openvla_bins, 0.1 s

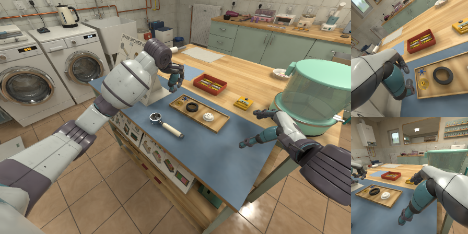R 272 41 510, -38 16 91, 57 -74 36, 119, tips 21 -14 152, 30 130 154, 6 130 154. L 4 -148 761, 0 71 70, -45 63 -64, 10, tips 24 -37 133, 26 -80 135, 8 -54 93. Base. Head 24 44. Camera 514, 0 -71 -70

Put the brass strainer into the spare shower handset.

121 135 131 121 125 137 255 128 128 128 128 128 128 128 128 128 128 128 128 128 128 128 21 128 128 128 128 128 128 128 128 128 128 128 128 128 128
